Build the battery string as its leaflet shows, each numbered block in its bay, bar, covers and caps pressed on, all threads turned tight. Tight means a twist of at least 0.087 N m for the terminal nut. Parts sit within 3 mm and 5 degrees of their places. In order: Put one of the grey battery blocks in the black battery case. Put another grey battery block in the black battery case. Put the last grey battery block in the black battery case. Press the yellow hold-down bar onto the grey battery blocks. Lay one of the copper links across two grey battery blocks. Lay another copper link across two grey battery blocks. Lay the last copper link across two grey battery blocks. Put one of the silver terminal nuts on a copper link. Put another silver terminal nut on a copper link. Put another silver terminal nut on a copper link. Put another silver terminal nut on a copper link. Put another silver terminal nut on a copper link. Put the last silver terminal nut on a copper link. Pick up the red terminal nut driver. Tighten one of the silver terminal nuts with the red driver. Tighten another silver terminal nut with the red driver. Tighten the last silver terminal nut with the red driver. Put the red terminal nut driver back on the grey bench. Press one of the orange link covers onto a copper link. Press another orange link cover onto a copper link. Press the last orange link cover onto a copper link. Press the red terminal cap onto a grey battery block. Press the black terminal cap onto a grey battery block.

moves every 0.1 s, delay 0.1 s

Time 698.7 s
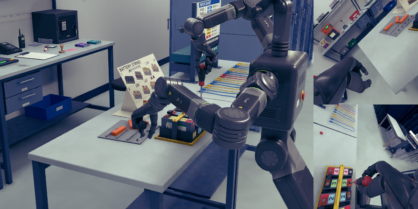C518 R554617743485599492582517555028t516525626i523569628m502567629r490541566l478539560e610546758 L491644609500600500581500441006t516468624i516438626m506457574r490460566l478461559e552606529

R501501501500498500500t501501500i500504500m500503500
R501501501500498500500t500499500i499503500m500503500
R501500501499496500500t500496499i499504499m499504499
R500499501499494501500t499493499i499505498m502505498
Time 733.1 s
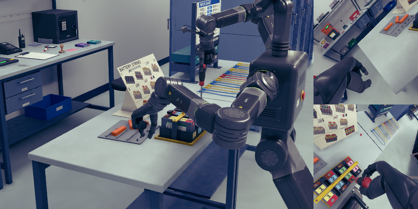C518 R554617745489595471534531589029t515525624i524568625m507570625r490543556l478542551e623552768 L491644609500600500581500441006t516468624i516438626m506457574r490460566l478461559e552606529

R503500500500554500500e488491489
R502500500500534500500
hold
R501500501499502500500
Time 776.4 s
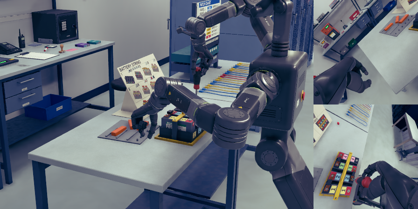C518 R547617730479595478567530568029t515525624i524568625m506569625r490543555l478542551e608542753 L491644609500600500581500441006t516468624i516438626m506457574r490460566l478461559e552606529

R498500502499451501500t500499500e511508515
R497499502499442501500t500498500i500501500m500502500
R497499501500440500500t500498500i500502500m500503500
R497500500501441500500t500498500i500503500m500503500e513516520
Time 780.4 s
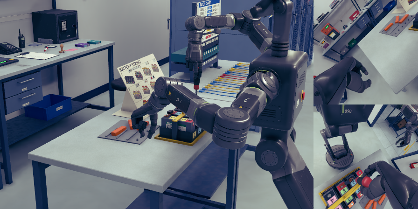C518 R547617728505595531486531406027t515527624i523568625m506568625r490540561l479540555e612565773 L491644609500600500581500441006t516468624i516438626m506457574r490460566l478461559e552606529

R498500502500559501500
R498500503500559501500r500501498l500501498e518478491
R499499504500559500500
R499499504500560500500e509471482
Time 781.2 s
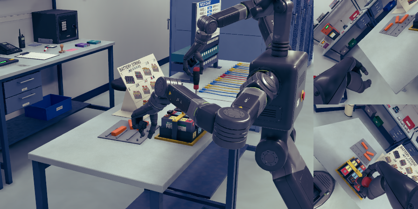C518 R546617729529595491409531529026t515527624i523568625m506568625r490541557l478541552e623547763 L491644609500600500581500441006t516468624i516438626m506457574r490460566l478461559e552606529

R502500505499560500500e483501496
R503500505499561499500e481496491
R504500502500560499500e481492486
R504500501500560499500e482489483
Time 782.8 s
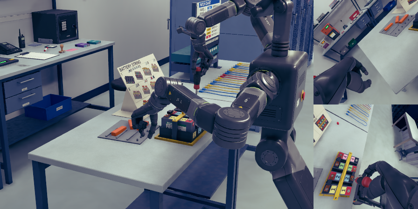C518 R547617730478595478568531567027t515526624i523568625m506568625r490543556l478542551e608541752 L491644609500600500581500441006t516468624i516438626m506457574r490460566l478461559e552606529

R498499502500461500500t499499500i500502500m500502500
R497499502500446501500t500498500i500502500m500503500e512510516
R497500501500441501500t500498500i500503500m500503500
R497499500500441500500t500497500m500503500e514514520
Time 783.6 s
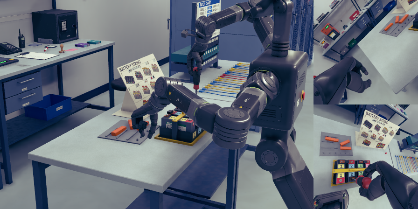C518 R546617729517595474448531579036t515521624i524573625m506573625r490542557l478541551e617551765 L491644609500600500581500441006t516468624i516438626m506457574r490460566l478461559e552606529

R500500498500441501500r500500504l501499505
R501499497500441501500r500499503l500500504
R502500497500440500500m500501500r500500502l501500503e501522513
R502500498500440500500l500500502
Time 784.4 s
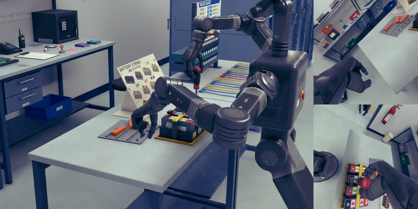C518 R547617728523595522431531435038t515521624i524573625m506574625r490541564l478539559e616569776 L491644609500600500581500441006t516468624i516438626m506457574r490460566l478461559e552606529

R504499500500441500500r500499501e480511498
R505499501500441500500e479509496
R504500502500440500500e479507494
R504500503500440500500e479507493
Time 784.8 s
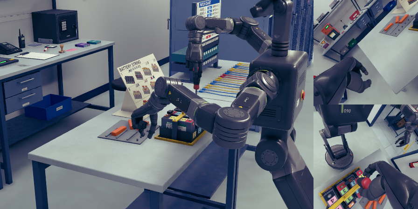C518 R547617728498595531505531405038t515521624i524573625m506574625r490540566l479539560e608574775 L491644609500600500581500441006t516468624i516438626m506457574r490460566l478461559e552606529

R503499504500440500500e480507493
R503500504500440500500e483504493
R502500504501440500500e488492491
R502500504501451500500e495481490
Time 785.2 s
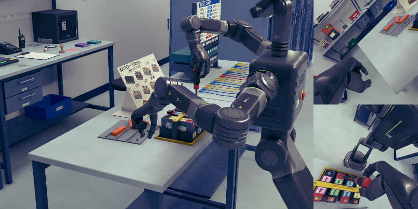C518 R547617729475595518576531442038t515521624i524573625m506574625r490540566l479539560e601576773 L491644609500600500581500441006t516468624i516438626m506457574r490460566l478461559e552606529

R501499503501473499500e499484493
hold
R501499501
hold
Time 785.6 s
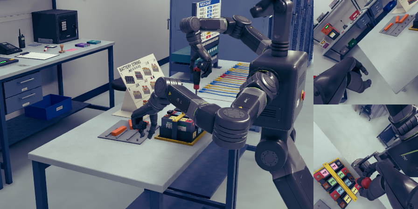C518 R547617729470595506593531482038t515521624i524573625m506574625r490540566l479539560e599571770 L491644609500600500581500441006t516468624i516438626m506457574r490460566l478461559e552606529

hold
R501500500500506500500t500502500i500498500m500498500
R501500500500514500500t500508500i500492500m500492500
R500500499499532501500t500511500i500489500m500488500
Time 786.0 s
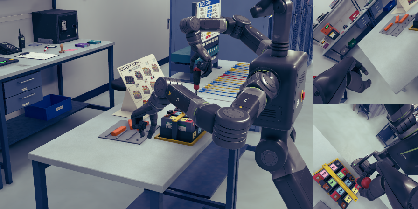C518 R548617729470595508592531476036t515521624i524572625m506573625r490540566l479539560e600571770 L491644609500600500581500441006t516468624i516438626m506457574r490460566l478461559e552606529

R500499498499549501500t500503500i500499500m500499500e512495504
R499499498500559500500t501509498i499499499m500500499r500501498l500500498
R499499498500559500500t502515495i499498498m499498497r500500497l501500497e517493505
R498499498499560501500t502514496i499494498m499495497r500500497
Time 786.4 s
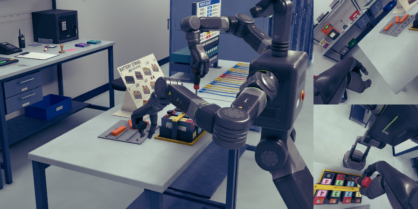C518 R547617729483595526555531423030t515525625i524569626m507570625r490540565l478539559e604570771 L491644609500600500581500441006t516468624i516438626m506457574r490460566l478461559e552606529

R498499499499561501500t502514497i499491498m500491498r500500497l501501497e523491505
R498499500500560501500t502512497i499490498m500491498r500500497
R498499501500560500500r500500497l500500498e523486501
R497499502500559500500t502514497i499492499r500500497l500500498
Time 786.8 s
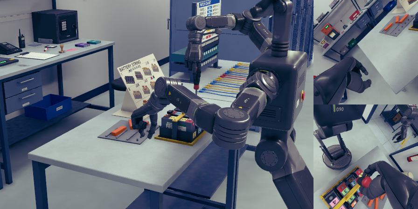C518 R547617728508595530476531408028t515525624i524568625m506569625r490540561l479540555e612566773 L491644609500600500581500441006t516468624i516438626m506457574r490460566l478461559e552606529

R497499503500560501500e520481496
R498499503500560501500m500493498r500501497l500501498
R499499503500560500500e514475488
R499499504500560500500
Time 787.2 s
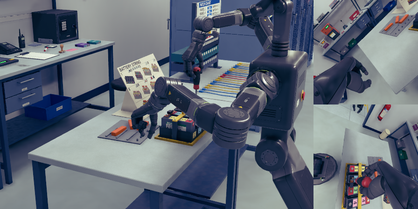C518 R546617728528595513414531460028t515525624i524568626m506569625r490541558l479540553e620559772 L491644609500600500581500441006t516468624i516438626m506457574r490460566l478461559e552606529

R500499504500559500500i499493498r499501499l500501499e505470480
R500499504500558500500e500473479
R501500504500558500500e492489489
R502500504500559500500r500502499l500501499e486502497
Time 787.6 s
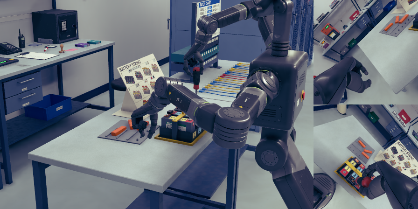C518 R546617729528595487413531539028t515525624i524568626m506569625r490542557l478541552e623548765 L491644609500600500581500441006t516468624i516438626m506457574r490460566l478461559e552606529

R502499505500559499500e482501496
R503500504499560499500e481495490
R503500503499560500500
R504500502500560500500e481494487
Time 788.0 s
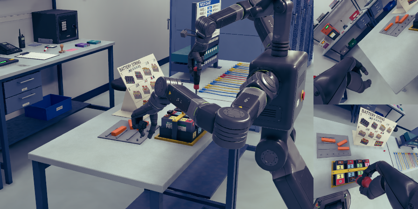C518 R546617730508595470472531591028t515525624i524568625m506569625r490543556l478542551e617547762 L491644609500600500581500441006t516468624i516438626m506457574r490460566l478461559e552606529

R504499501500559499500e482496488
R504500500499560499500e484494485
R504500500499557500500e488492485
R503499500500539500500
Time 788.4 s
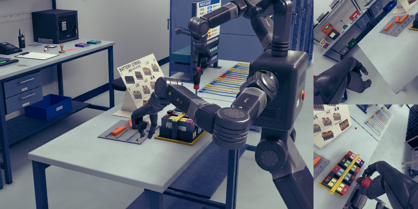C518 R547617730483595474552531580028t515525624i524568625m506569625r490543556l478542551e610544756 L491644609500600500581500441006t516468624i516438626m506457574r490460566l478461559e552606529

hold
hold
R501499501499500500500
hold
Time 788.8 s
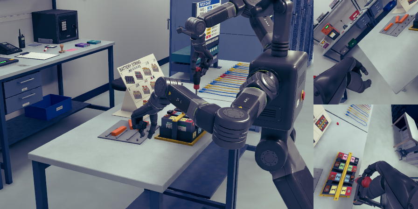C518 R547617730478595479569530566028t515525624i524568625m506569625r490543556l478542551e608543754 L491644609500600500581500441006t516468624i516438626m506457574r490460566l478461559e552606529

Rt502512497i499494498m500494498
R500499501500497500500t501504499i500498499m500498499
R500499501500495500500t500499500i500501500m500501500
R501500502500491500500i500501500
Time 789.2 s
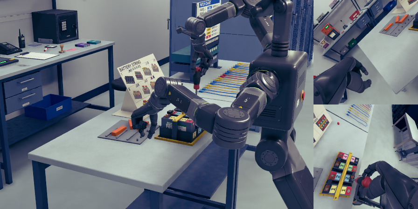C518 R547617730478595479567530567030t516525624i524569625m507570625r490543556l478542551e608543754 L491644609500600500581500441006t516468624i516438626m506457574r490460566l478461559e552606529

R501500502499485501500t500498500i500502500m500502500
R499499502499468501500t500498500i500502500m500503500
R497499502500452500500t500497500i500503500m500504500e509508513
R497500501501443500500m500502500
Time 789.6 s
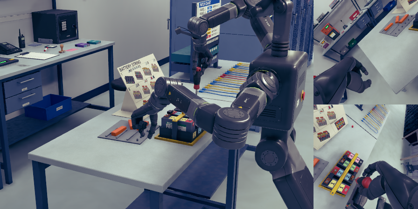C518 R547617730487595472540531586035t515522625i524571625m507572625r490543556l478542551e609545757 L491644609500600500581500441006t516468624i516438626m506457574r490460566l478461559e552606529

R497500500500442500500r500498504l501498502e513513518
R497499499500441500500m500499500r500499503l500499502
R498499499500441500500r500498507l500499504e514518520
R498500499500440501500r500500504l500499503
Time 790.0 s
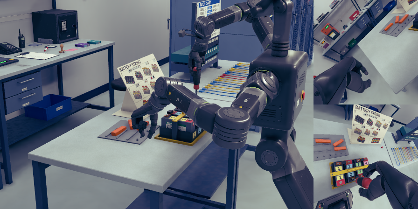C518 R546617729513595472462531587038t515520625i524573625m507574625r490542559l478541553e614550764 L491644609500600500581500441006t516468624i516438626m506457574r490460566l478461559e552606529

R499500498500441501500r500500504l501497504e512521518
R500500497500441500500r500500502l501498503
R500499497500441500500r500500502l501500504
R501499498500441500500r500500502e503521512
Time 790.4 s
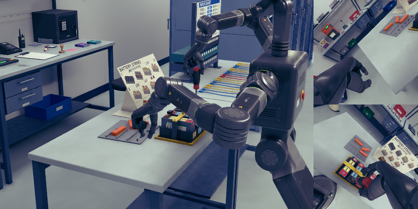C518 R546617728530595491409531528038t515520625i524573625m507573625r490541564l479538557e619559771 L491644609500600500581500441006t516468624i516438626m506457574r490460566l478461559e552606529

R502500498500442501500r500499501
R503500497500440501500r500499501
R503500498500440500500r500499501e489517505
R503499499500441500500
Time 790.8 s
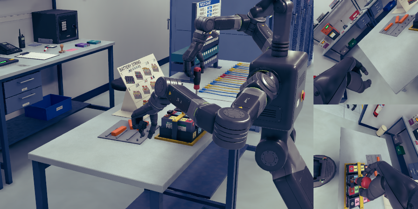C518 R547617728526595517420531449038t515520625i524573625m507573625r490540565l479539560e618568776 L491644609500600500581500441006t516468624i516438626m506457574r490460566l478461559e552606529

R504499500500441500500
R504500500500440500500e481511498
R504500501500441500500e480506495
R504499502500441500500e479507494
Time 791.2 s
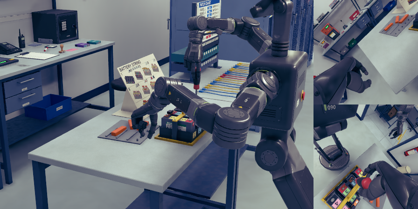C518 R547617728504595531486531406038t515520625i524573625m507573625r490540566l479539560e611574776 L491644609500600500581500441006t516468624i516438626m506457574r490460566l478461559e552606529

R504500502500441500500e479508494
R504500503500441500500e480506493
R503499504501440500500e481504492
R502500505501441500500e486496491
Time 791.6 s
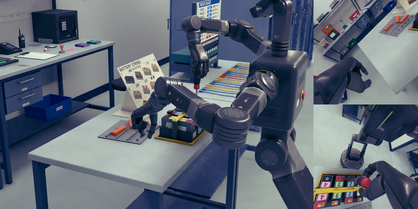C518 R548617729479595523562531428038t515520625i524573625m507573625r490540566l479539560e603576774 L491644609500600500581500441006t516468624i516438626m506457574r490460566l478461559e552606529

R502500504501443500500e494479489
R502499503500462500500e499478491
R501498501500485500500
R501500501
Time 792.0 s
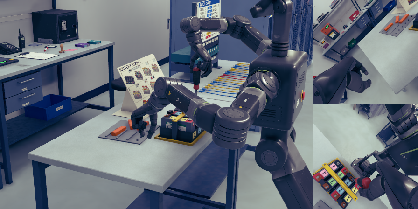C518 R548617729469595506593531481038t515520625i524573625m507573625r490540566l479539560e600571770 L491644609500600500581500441006t516468624i516438626m506457574r490460566l478461559e552606529

hold
hold
hold
R501499500500506500500t500506500i499495500m500495500
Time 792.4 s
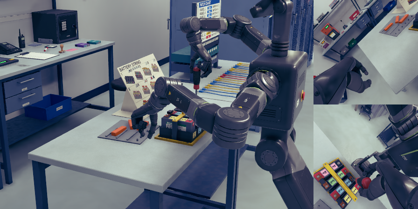C518 R548617729469595506593531481038t515520625i524573625m507573625r490540566l479539560e600571770 L491644609500600500581500441006t516468624i516438626m506457574r490460566l478461559e552606529

R501499500500514500500t500511500i499489500m500489500
R500499499500532500500t500504500i500499500m500499500e506497502
R500500498500549500500t501507498i500498499m500499499r500500498l500500498
R499500498499558500500t502513496i499497498m499498498r500500497e516494505
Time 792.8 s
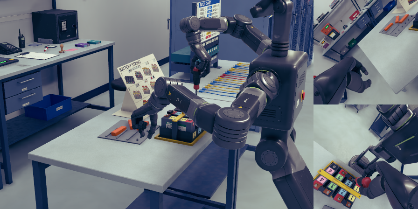C518 R547617729473595516582531453030t515524625i524569626m507569626r490540566l479539560e601570770 L491644609500600500581500441006t516468624i516438626m506457574r490460566l478461559e552606529

R499499498499560500500t501512497i499495499m499494498l501500497
R498499499500560500500t501512497i499493499m499492498r500500497e521492506
R498499499500560501500r500500497l501500498
R497499500500560501500t501510498i499494499r500500497l500500498e524488504
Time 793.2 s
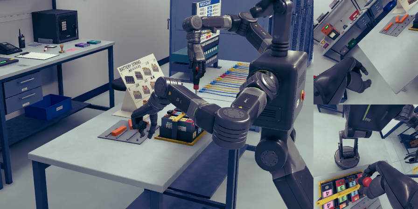C518 R547617728495595531517531406026t515528624i523568625m506569625r490540562l479539556e607568772 L491644609500600500581500441006t516468624i516438626m506457574r490460566l478461559e552606529

R498499501500560501500t501511497r500500497l500500498
R497499502500560501500t501512497l500500498e523484499
R498499502499560501500r500501497l500501498
R498499503499560500500l500501498e518477491
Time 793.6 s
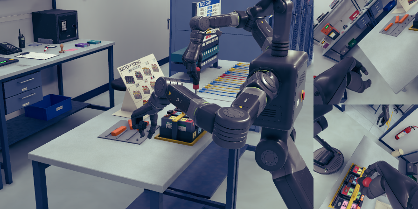C518 R546617728520595524439531427026t515527624i523567625m506568625r490540559l479540554e616563773 L491644609500600500581500441006t516468624i516438626m506457574r490460566l478461559e552606529

R498499504500560500500
R499499504500560500500
R500499504500560500500t500511498i500496499r499501499l500501499e505471479
R500499504500559500500t500509498m501494498e499476481
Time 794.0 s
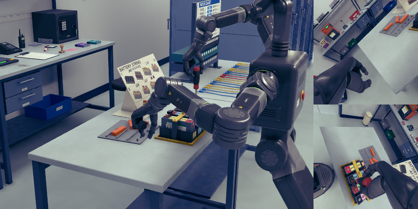C518 R546617728531595500405531499026t515527624i523567625m506568625r490541557l479541552e622553769 L491644609500600500581500441006t516468624i516438626m506457574r490460566l478461559e552606529

R501499504500559499500t500508498i500497499m501495498l500501499e491494493
R502500504500558500500t501509498i500496499m500494498r500502499e486501497
R502500505500560500500t501511497e483499495
R503499504500560500500t501513497i499495499m499493498
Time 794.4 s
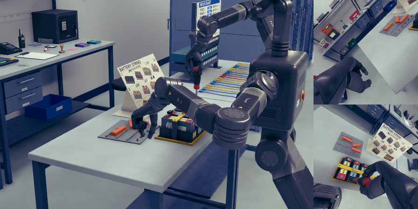C518 R546617729520595477436530570026t515527624i524567625m506568625r490542556l478542551e620548764 L491644609500600500581500441006t516468624i516438626m506457574r490460566l478461559e552606529

R503499503499561499500m500493498e481493487
R504499502500561499500t501511497
R504500501500560499500t501512497i499494499m500492498
R504500500500559500500t501513497
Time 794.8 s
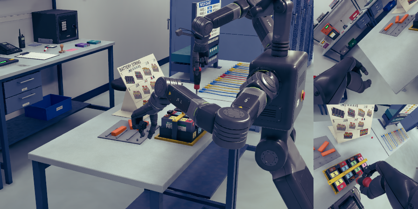C518 R547617730496595470513531594026t515527624i524567625m506569625r490543556l478542551e613545759 L491644609500600500581500441006t516468624i516438626m506457574r490460566l478461559e552606529

R504499500499558500500t501512497
R503499500499539500500t501511498i499496499m500493498
Rt501512497i499495499
Rt501511498
